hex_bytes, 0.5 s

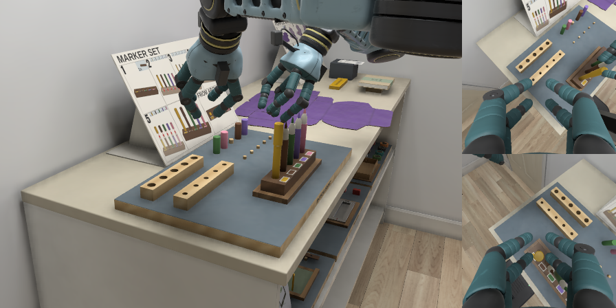R 92 247 863, -50 84 -22, -40 0 92, 18, tips 19 -17 131, 19 18 131, -19 18 131, -19 -17 131. L -39 208 751, -17 84 52, 95 0 32, 19, tips 19 18 131, 19 -18 131, -19 -18 131, -19 18 131. Base. Camera 456, 1 37 93, 100 -3 0

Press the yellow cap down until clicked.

800800800800800800FFF8008758018007968008007AB800800867801800800800800800800D3B800800800800800800800800800800800800800800800
